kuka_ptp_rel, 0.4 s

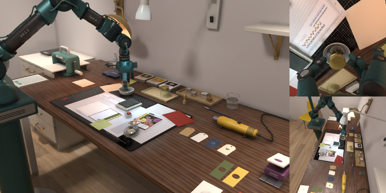R joints 28 45 89 -3 44 -70, 599 -289 66, 6 1 -100, 71 70 5, 61, tips 0 -41 144, 35 94 136, 12 38 146, -12 38 147, -35 92 138. Camera -349 -1378 607, 65 65 -39, 70 -71 0

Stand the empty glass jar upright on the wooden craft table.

PTP_REL {A1 0.75, A2 -1.05, A3 -4.94, A4 1.19, A5 2.60, A6 -1.62}
GRIP(78.0)
SET_thumb({thumb_x 0.0, thumb_y -1.9, thumb_z 0.2})
SET_index({index_x 0.0, index_y 3.9, index_z -2.1})
SET_middle({middle_x 0.0, middle_y 4.3, middle_z 0.0})
SET_ring({ring_x 0.0, ring_y 4.5, ring_z 0.0})
SET_little({little_x 0.0, little_y 6.1, little_z -5.8})
